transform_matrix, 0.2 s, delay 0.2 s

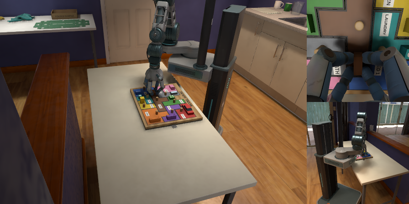R 137 390 39, 1 0 -100, 100 4 1, 22, tips 0 -20 156, 21 0 157, 0 21 157, -21 0 157. Base. Camera -414 1393 729, 40 -73 -56, -87 -50 3
matrix: -0.042 0.999 0.006 0.137 0.999 0.041 0.005 0.390 0.005 0.006 -1.000 0.039; gripper: 0.022; thumb: 0.000 -0.020 0.156; index: 0.021 0.000 0.157; middle: 0.000 0.021 0.157; ring: -0.021 0.000 0.157
base: 0.000 0.000 0.000

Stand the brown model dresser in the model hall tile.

matrix: -0.041 0.999 0.006 0.137 0.999 0.041 0.004 0.390 0.004 0.006 -1.000 0.042; gripper: 0.034; thumb: 0.000 -0.028 0.156; index: 0.030 0.000 0.157; middle: 0.000 0.029 0.157; ring: -0.029 0.000 0.157
